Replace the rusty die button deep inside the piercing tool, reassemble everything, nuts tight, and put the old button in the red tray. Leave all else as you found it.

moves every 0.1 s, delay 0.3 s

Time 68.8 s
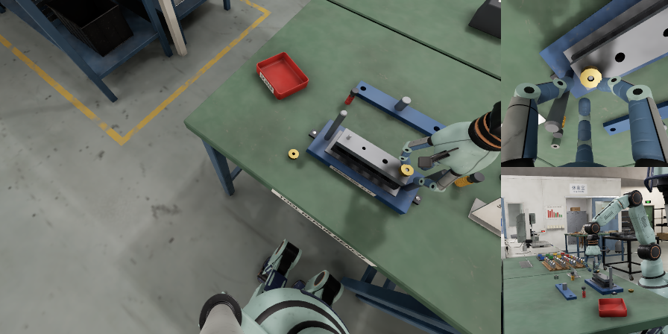C569 R594616289500600499516501599033t500478645i517525646m482511645e557509223

R501500535t500498500i500494500m506501499
R526501526i501498500m515504498
R533500499i501500500m511502498
R527500474t500512497m503501499
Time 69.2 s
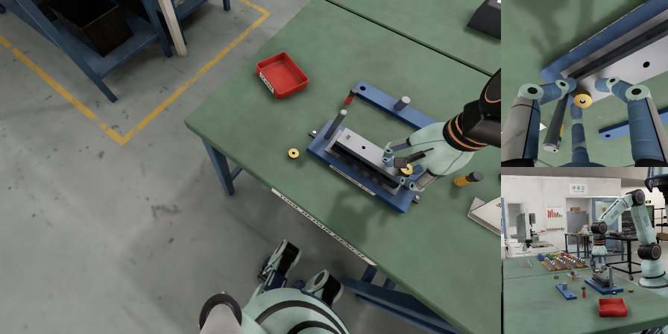C569 R586616295500600498516502599033t500478646i519512646m472509647e557510226

R500501469t500513496
R470500479t500503499m499501500
R464501499i500488499
R478500524t500498501i498485499
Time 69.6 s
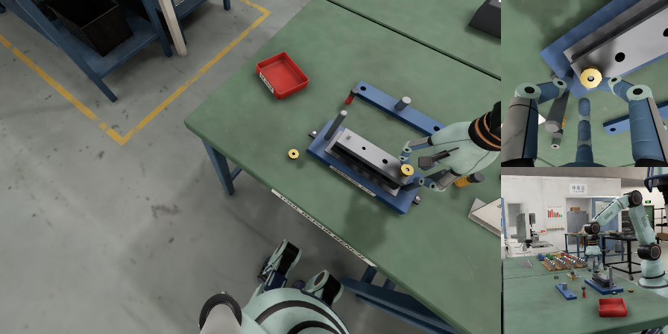C569 R595616290499600499516501599033t500477646i520521647m481511645e558510226

R497500529t500498501i500495500m507500499
R511501508i501498500m515503498
R515500491m511501498
R510499491i501501500m503501500
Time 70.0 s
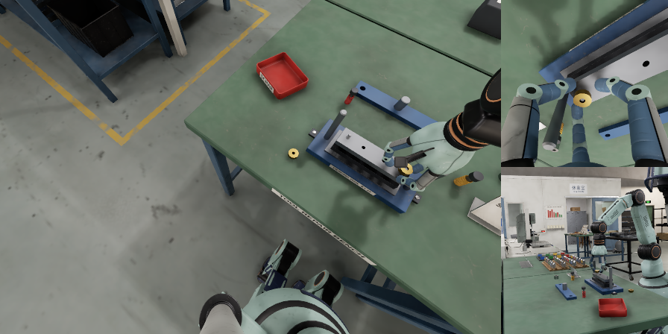C569 R585616293500600499516501599036t500478645i519513646m467508647e555509224

Rm501501500
R500501501m499500500
Rt500499500m498500500
Ri501500501m498501501
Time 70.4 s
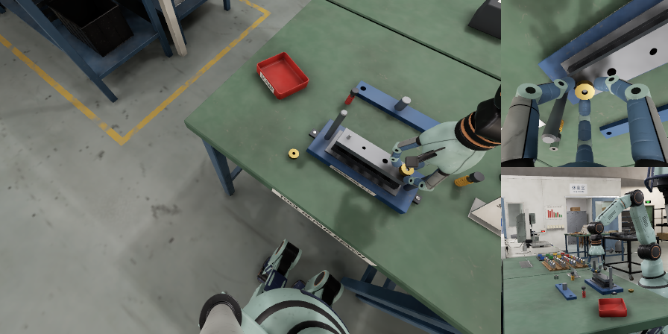C569 R590616292500600499516501599030t500477646i520512646m481511646e557509225

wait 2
R501501500
hold
R500500500
hold
